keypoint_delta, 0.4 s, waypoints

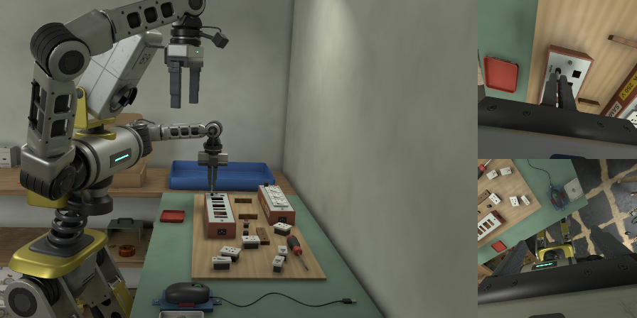R -115 98 1026, 0 100 0, -22 0 -98, 110. L -81 475 1697, 0 100 0, 99 0 11, 5. Base. Camera 1390, 1 22 98, 100 -5 0

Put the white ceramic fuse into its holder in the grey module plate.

L502505500504499501495499500
